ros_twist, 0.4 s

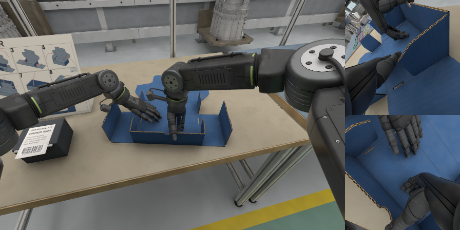R 474 -2 37, -66 -5 -75, 75 7 -66, 74, tips 11 -11 102, 18 75 106, 3 76 105, -11 75 102, -23 76 91. L 569 134 2, 0 8 -100, -10 99 8, 20, tips 46 -87 63, 24 -114 87, 2 -125 89, -14 -119 85, -34 -104 71. Base. Head 0 45. Camera 129 -1 472, 71 0 -70, 0 -100 0

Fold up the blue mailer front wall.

right_twist: {linear: {x: 0.001, y: 0.001, z: -0.001}, angular: {x: 0.00, y: 0.00, z: 0.00}}
right_gripper: {position: 0.058}
right_thumb: {thumb_x: 0.000, thumb_y: 0.000, thumb_z: 0.000}
right_index: {index_x: 0.000, index_y: 0.000, index_z: 0.000}
right_middle: {middle_x: 0.000, middle_y: 0.000, middle_z: 0.000}
right_ring: {ring_x: 0.000, ring_y: 0.000, ring_z: 0.000}
right_little: {little_x: 0.000, little_y: 0.000, little_z: 0.000}
left_twist: {linear: {x: 0.016, y: -0.010, z: 0.140}, angular: {x: 0.00, y: 0.00, z: 0.00}}
left_gripper: {position: 0.012}
left_thumb: {thumb_x: 0.000, thumb_y: 0.000, thumb_z: 0.000}
left_index: {index_x: -0.004, index_y: -0.013, index_z: -0.011}
left_middle: {middle_x: -0.001, middle_y: -0.012, middle_z: -0.005}
left_ring: {ring_x: 0.000, ring_y: -0.006, ring_z: -0.007}
left_little: {little_x: 0.000, little_y: 0.000, little_z: 0.000}
cmd_vel: {linear: {x: 0.000, y: 0.000}, angular: {z: 0.000}}
head: {pan: 0.00, tilt: 0.00}
